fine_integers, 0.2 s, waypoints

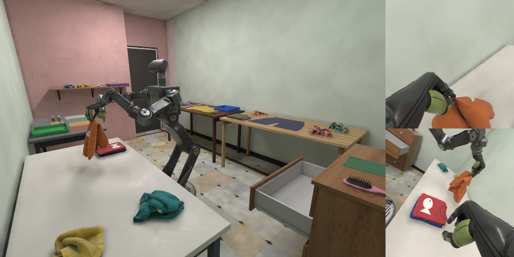R 460 -293 1007, 6 15 -99, 26 95 16, 9, tips 15 30 124, 15 64 125, 7 43 74, -10 40 66, -22 39 59. L 611 72 1101, 27 0 -96, -96 0 -27, 0, tips 13 -40 124, 21 -51 126, 1 -51 125, -13 -47 122, -27 -49 110. Base. Camera 806 1462 1370, -58 -77 -27, -80 60 -2
46039,-29327,100719,4197,30685,2498,902,1500,2960,12441,1508,6396,12519,662,4329,7446,-976,3977,6644,-2167,3928,5916,61084,7160,110076,-20756,20764,-2838,0,1274,-3979,12372,2098,-5084,12577,139,-5062,12516,-1291,-4703,12182,-2720,-4862,10958,0,0,0

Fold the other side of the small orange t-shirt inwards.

46019,-29451,100692,4195,30676,2568,925,1515,2969,12420,1477,6446,12492,658,4320,7446,-977,3980,6659,-2150,3928,5919,61058,7042,110121,-20668,20761,-2764,31,1994,-7628,10312,1887,-2834,11462,450,-4090,11919,-1284,-4716,12141,-2709,-4859,10957,148,582,-6
